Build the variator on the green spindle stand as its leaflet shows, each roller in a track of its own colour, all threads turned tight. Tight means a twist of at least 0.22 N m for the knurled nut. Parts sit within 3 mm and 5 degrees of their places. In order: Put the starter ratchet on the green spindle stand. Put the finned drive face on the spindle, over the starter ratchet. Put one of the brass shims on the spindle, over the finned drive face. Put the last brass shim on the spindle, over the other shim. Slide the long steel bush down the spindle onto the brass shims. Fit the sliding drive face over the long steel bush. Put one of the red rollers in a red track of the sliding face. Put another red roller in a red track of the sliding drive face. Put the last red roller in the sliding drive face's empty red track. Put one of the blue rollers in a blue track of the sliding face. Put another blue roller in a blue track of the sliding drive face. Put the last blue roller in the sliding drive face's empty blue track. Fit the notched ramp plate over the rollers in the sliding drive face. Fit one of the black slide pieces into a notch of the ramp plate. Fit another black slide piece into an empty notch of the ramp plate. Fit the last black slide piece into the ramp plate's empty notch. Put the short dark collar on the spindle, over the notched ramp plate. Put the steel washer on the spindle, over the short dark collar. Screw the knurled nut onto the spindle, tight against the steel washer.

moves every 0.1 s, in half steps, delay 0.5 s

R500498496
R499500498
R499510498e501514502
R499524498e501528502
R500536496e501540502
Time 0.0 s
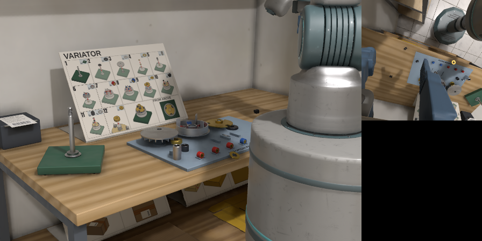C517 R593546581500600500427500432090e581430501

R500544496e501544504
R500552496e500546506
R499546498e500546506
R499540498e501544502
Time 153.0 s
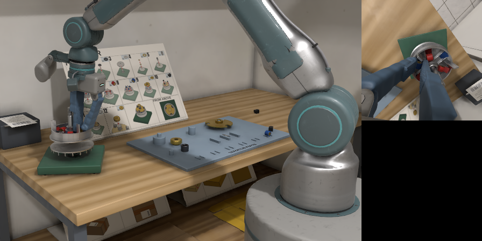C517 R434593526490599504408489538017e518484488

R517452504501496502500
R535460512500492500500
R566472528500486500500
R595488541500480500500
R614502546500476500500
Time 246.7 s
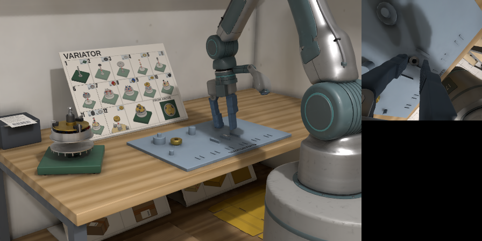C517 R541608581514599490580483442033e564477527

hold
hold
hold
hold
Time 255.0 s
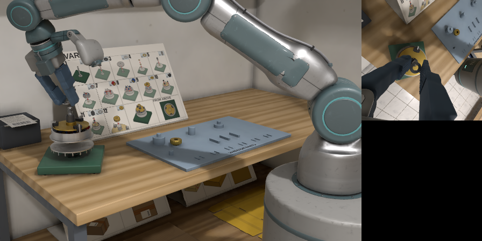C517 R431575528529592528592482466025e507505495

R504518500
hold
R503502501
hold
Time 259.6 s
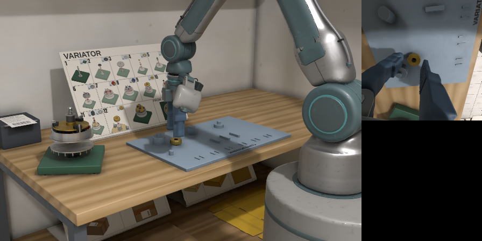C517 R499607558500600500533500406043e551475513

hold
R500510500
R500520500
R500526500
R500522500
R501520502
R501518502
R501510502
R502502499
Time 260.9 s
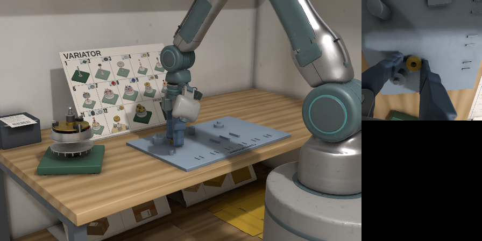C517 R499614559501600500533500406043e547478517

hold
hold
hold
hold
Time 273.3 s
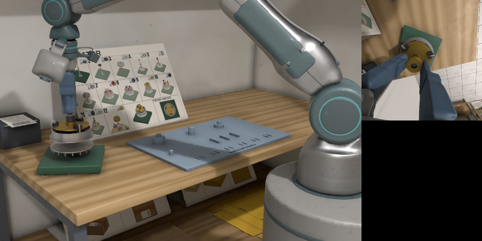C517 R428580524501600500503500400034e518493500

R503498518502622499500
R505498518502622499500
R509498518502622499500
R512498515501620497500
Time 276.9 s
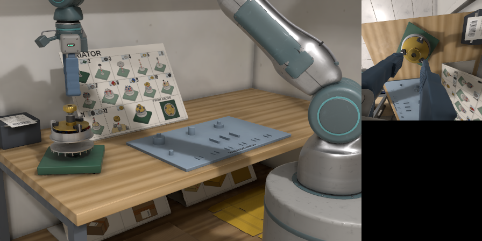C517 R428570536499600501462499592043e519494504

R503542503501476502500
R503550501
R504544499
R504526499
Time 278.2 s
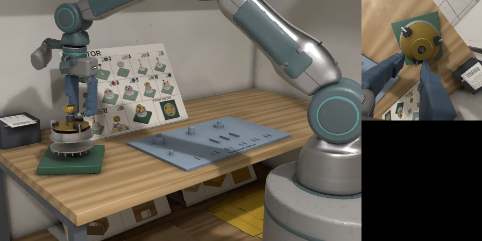C517 R429585540495600502409495540040e519495507

R501518502500498500500
R503518501
R504510499
R507502497
R507498497
R507498497
R506498498
hold
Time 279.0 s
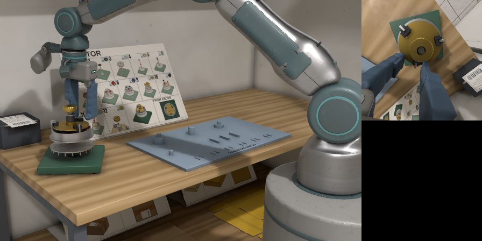C517 R429588540496600502408495539040e518496507

R504494499
R503488501
R501482502
R501474502
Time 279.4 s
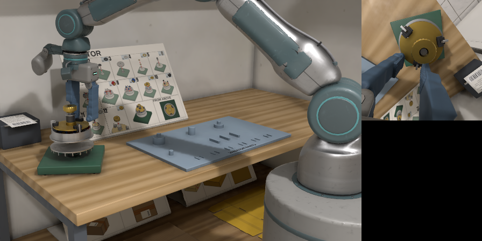C517 R429589540496600502408495539040e518495507

R502472499
R502478499
hold
hold
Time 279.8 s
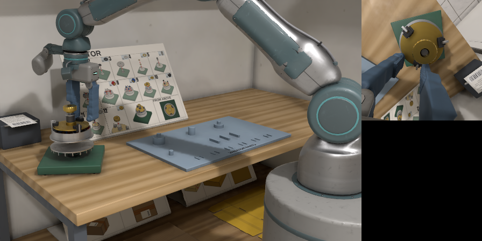C517 R430588539496600502408495539040e519495507

hold
R504472500
R504448500500498500500
R504440499500490500500
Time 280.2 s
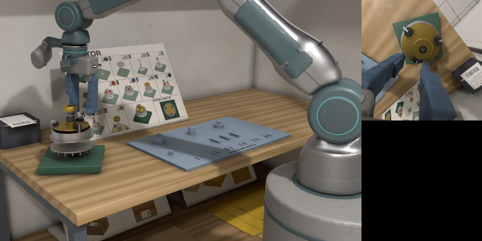C517 R429584540495600502408495539040e519494506

R503452497500476500500
R503470497500456500500
R503484497500436500500
R505494496500422500500
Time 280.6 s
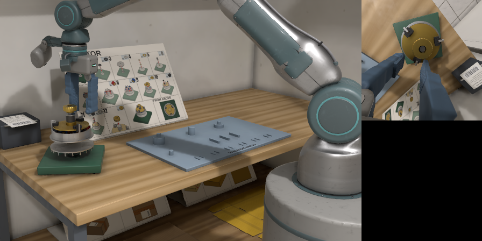C517 R429582540496600502408495539040e519494506

R504496494500416500500
R504496494500414500500
R503494497500412500500
R505496496500412500500
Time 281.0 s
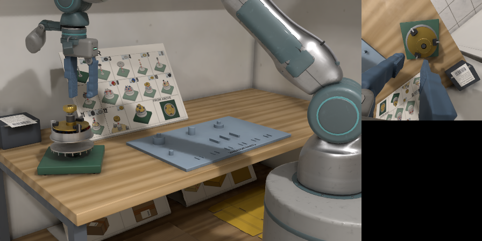C517 R429573539495600501403495523040e521492506

R505496496502414499500
R504494494502414499500
R504494494500412500500
R505496496499412498500
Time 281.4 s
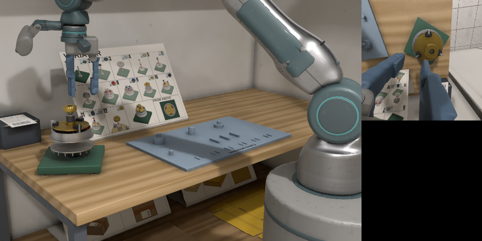C517 R429572538496600499407496464040e521492506

R505496496499412498500
R504496494502412499500
R504494494502414499500
R504492494500414500500
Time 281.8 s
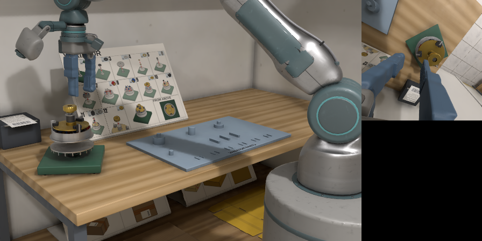C517 R430572537497600498448497415040e520493506

R505494496500412500500
R505496496501412502500
R505496496501412502500
R505494496501414502500
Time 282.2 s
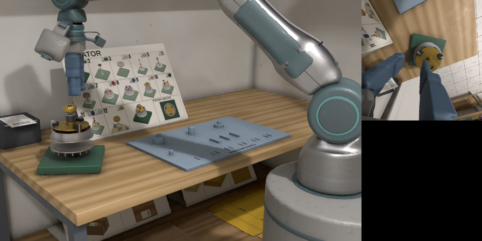C517 R430571537500600497510497401040e519494506

R503494497500414500500
R503494497501412502500
R503496497501412502500
R505496496501414502500
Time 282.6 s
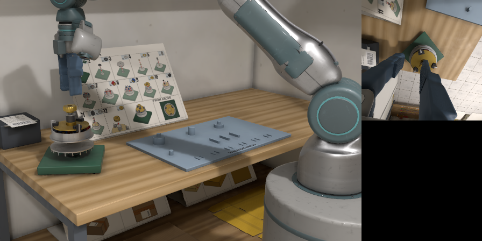C517 R430571535501600498568498427040e519494505

R505496496501414502503
R505494496501412502500
R505494496501414502500
R505496496501422502500
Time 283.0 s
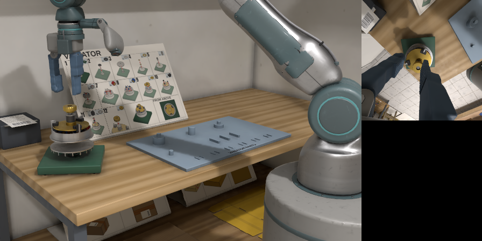C517 R430570535501600498598499482040e519493505

R503498497501434502500
R503508497501454502500
R503520497500474500500
R504516499500490500500
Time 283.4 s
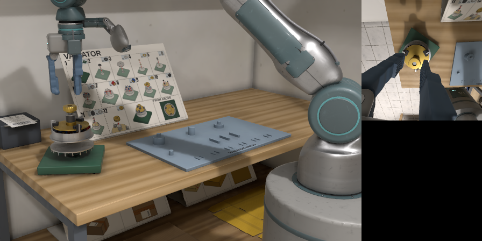C517 R431570534501600499589500545042e520492504

hold
hold
hold
R502510499
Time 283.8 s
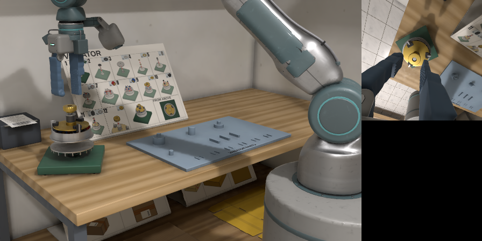C517 R431570533500600499558500582043e521492504

R502522499
R502528499
R504524499
R503520497
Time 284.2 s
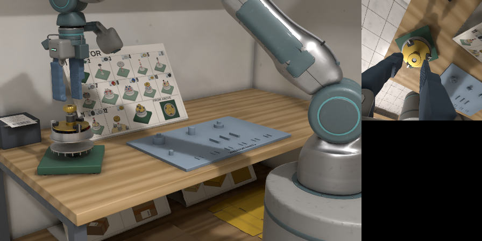C517 R431573533500600499554500584043e520492504

R500512496
hold
R502500499
hold
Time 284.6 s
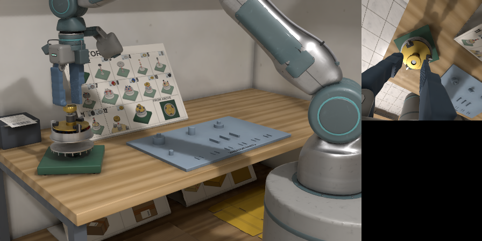C517 R431577533500600499554500584043e520493504

hold
R502496499500500500460
R504496499500500500460
R504496499500500500460
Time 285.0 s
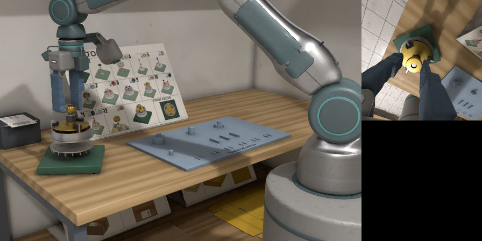C517 R430580532500600499554500584043e519493504

R504496500501500502461
hold
hold
hold
hold
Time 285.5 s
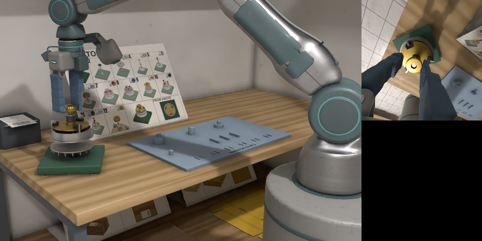C517 R430581532501600499554500584038e519494504

R507496495500544500500
R512496491500590500500
R512496487500614500500
R509496484497618499500
R506496483497620499500
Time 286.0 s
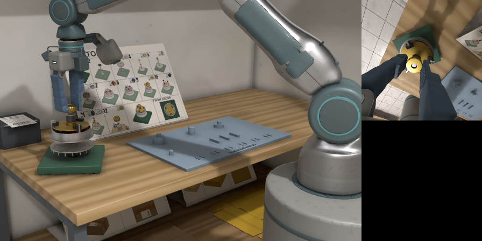C517 R430581532500600500554500584034e519493504

R504496483497620499500
R500496483498622501500
R496496484498622501500
R493496488498622501500
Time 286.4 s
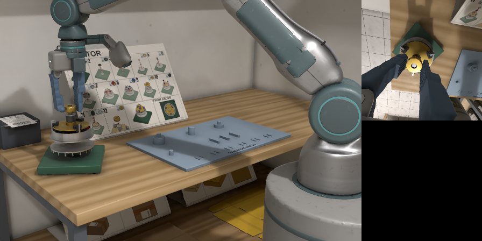C517 R432581531500600501589500545034e520492502

R490496491498620501500
R489496494498620501500
R488496496498622501500
R487496501498622501500
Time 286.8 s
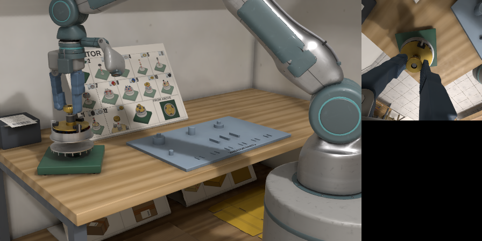C517 R432581527500600501591500459034e521491501

R487496505500622500500
R490496508500622500500
R492496512501622502500
R494496513501620502500
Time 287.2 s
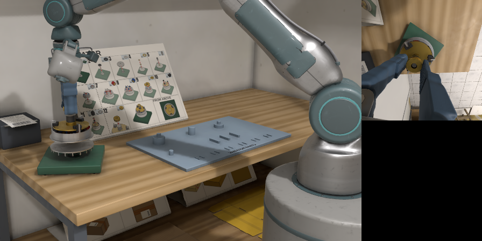C517 R429581525501600500526500403034e519493500

R498496516503620501500
R500496517502622499500
R505496518502622499500
R508496516502622499500
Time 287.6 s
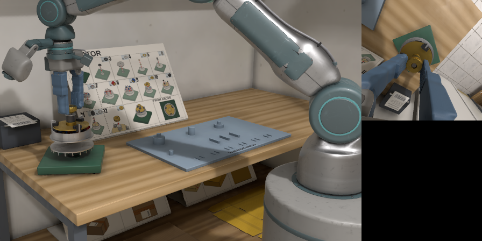C517 R425581525501600499440500420034e516496501

R512496515502620499500
R515496511501620497500
R517496511499622498500
R519496505499622498500
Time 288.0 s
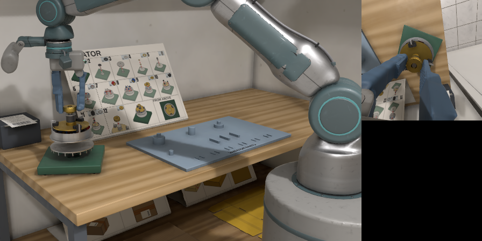C517 R424581529500600499400500496034e514498503

R520496503499612498500
R513496501499572498500
hold
hold
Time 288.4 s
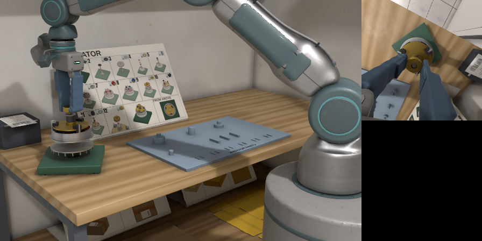C517 R425581532500600499434500575034e515497504

hold
R504496499500500500510
R504496499500500500507
hold
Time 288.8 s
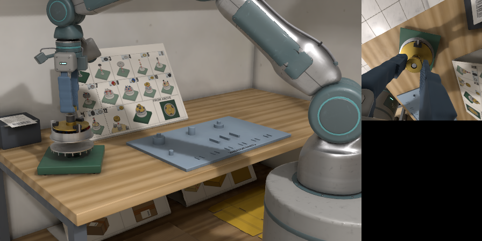C517 R428581533499600500503500600034e518495504

hold
R503496501500496500500
R501496504500488500500
R497498503500462500500
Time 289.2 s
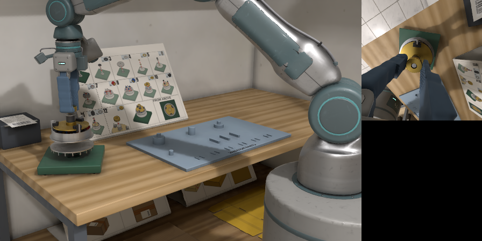C517 R428581533500600500505500600037e517495504

R489498500498422501500
R485498495498392501500
R486496490501382502500
R488496485501382502500
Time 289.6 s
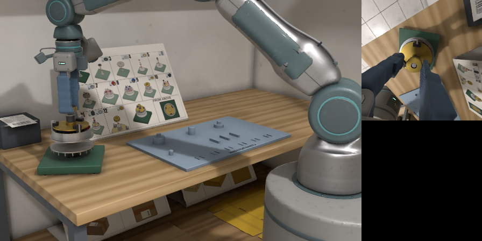C517 R428581533500600500504500600041e517495504

R491496482501384502500
R495498482500384500500
R499498481498382501500
R503496480499382503500
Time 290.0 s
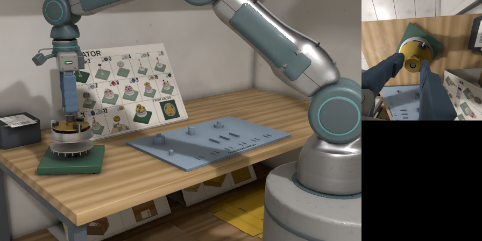C517 R426581533500600499455501589041e515498505

R507496480499384503500
R514496482500384500500
R516498485500384500500
R519496488498382501500
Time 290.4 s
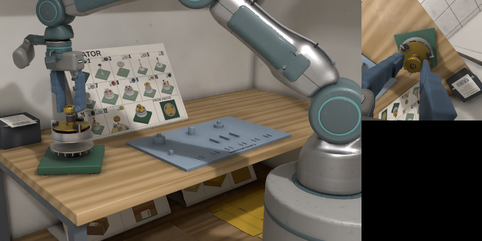C517 R423581530501600500403501524041e513499503

R521496492498382501500
R524498495500384500500
R523496500500384500500
R522496502500382500500
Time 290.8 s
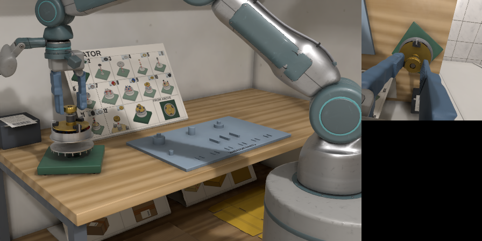C517 R424581526500600500419500441041e515497501

R520496507500382500500
R520498512500384500500
R516498515500384500500
R513498518500384500500
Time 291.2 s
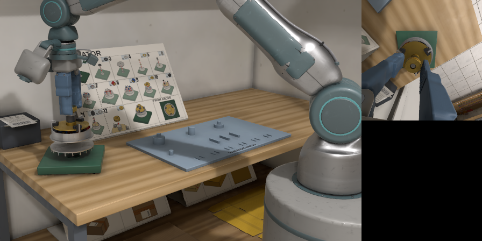C517 R428581524500600500492500400041e518493500

R509496518502382499500
R505496519502382499500
R501496519502382499500
R496498519500384500500
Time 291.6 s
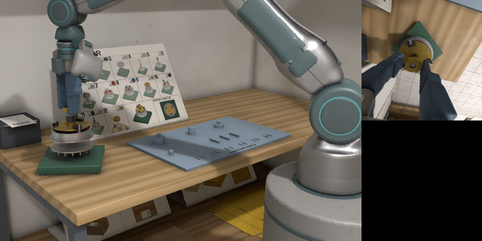C517 R432581525499600500571500429041e521490500

R491498516500384500500
R492498512501404502500
R495496504501442502500
R497496499501476502460
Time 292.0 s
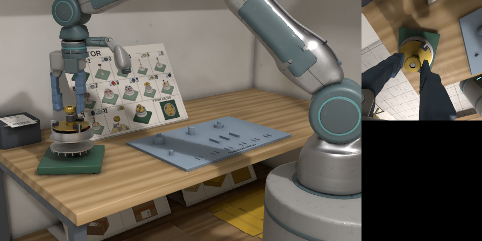C517 R433581529500600500600500508041e521491502

hold
hold
hold
R504496500500500500500
